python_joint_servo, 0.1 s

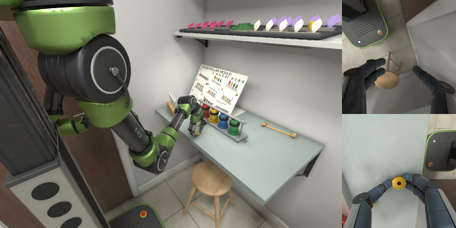R joints -30 14 90 -18 -69 -153, 557 21 877, 0 0 -100, -100 -7 0, 23, tips 0 -22 146, 12 17 147, -12 19 147. L joints -8 -39 133 -41 -77 -104, 271 270 860, 10 3 -99, 46 89 7, 56, tips 0 37 145, 12 -36 147, -12 -37 147. Torso joints 665. Base. Camera 51 -568 1484, 43 74 -52, 84 -54 -8
right.servo_j([-0.528, 0.251, 1.571, -0.311, -1.196, -2.662])
right.gripper.move(0.023)
right.move_thumb(0.000, -0.022, 0.146)
right.move_index(0.012, 0.017, 0.147)
right.move_middle(-0.012, 0.019, 0.147)
left.servo_j([-0.146, -0.679, 2.318, -0.717, -1.340, -1.813])
left.gripper.move(0.056)
left.move_thumb(0.000, 0.037, 0.145)
left.move_index(0.012, -0.036, 0.147)
left.move_middle(-0.012, -0.037, 0.147)
torso.move(0.665)
base.move(0.000, 0.000, 0.000)

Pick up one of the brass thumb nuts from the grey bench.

right.servo_j([-0.528, 0.250, 1.571, -0.312, -1.195, -2.661])
right.gripper.move(0.006)
right.move_thumb(0.000, -0.012, 0.143)
right.move_index(0.012, 0.013, 0.145)
right.move_middle(-0.012, 0.012, 0.145)
left.gripper.move(0.057)
left.move_middle(-0.012, -0.036, 0.147)
